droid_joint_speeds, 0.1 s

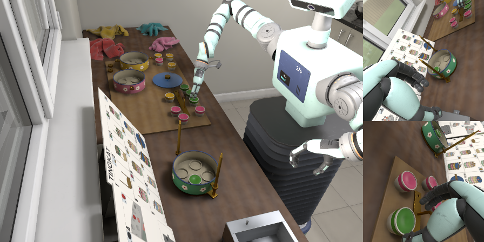R joints 57 99 -74 134 79 -29 3, 384 -270 75, 15 -9 -99, 50 87 0, 53, tips 13 7 105, 18 72 105, 3 72 106. L joints -6 69 54 123 148 -115 19, 316 399 274, 6 -7 -100, -70 71 -9, 38, tips 13 -14 104, 18 -65 105, 4 -65 105. Torso joints 221. Base. Camera 781 778 796, -24 -74 -62, -96 27 5

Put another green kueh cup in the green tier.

[-0.16, -0.22, -0.04, -0.12, -0.32, 0.06, 0.07, 0.34, 0.000, 0.000, 0.000, 0.000, 0.000, 0.000, 0.000, 0.000, 0.000, 0.00, 0.00, -0.01, 0.00, 0.00, 0.00, 0.00, 0.53, 0.000, 0.000, 0.000, 0.000, 0.000, 0.000, 0.000, 0.000, 0.000, 0.000, 0.000, 0.000, 0.00]
